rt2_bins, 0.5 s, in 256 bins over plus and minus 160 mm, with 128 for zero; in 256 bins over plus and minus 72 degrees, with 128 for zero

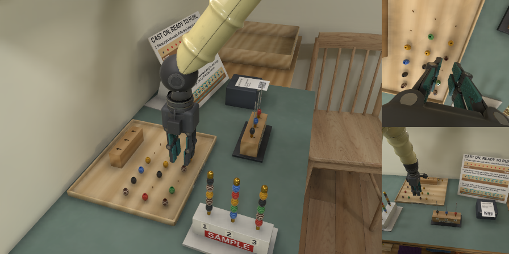R 766 -102 884, -1 -1 -100, -100 -9 1, 26. Base. Camera 454 513 1443, 35 -75 -57, -91 -42 0

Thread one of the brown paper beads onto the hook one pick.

0 128 129 118 128 128 128 196 128 128 128
